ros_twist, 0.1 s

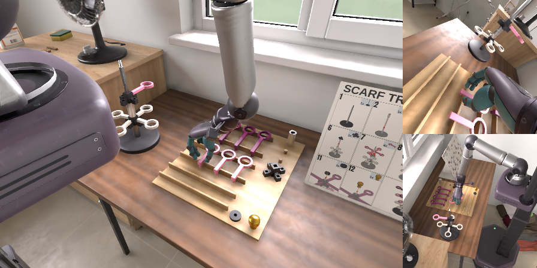R 433 74 49, -3 -1 -100, -21 98 -1, 22, tips 15 28 124, 24 66 125, 6 65 125, -10 40 66, -21 39 60. Base. Camera 51 -325 563, 55 57 -61, 70 -71 -3

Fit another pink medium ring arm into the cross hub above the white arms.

twist: {linear: {x: -0.002, y: 0.001, z: -0.005}, angular: {x: 0.00, y: 0.00, z: 0.00}}
gripper: {position: 0.022}
thumb: {thumb_x: 0.000, thumb_y: 0.000, thumb_z: 0.000}
index: {index_x: 0.000, index_y: 0.000, index_z: 0.000}
middle: {middle_x: 0.000, middle_y: 0.000, middle_z: 0.000}
ring: {ring_x: 0.000, ring_y: 0.000, ring_z: 0.000}
little: {little_x: 0.000, little_y: 0.000, little_z: 0.000}
cmd_vel: {linear: {x: 0.000, y: 0.000}, angular: {z: 0.00}}
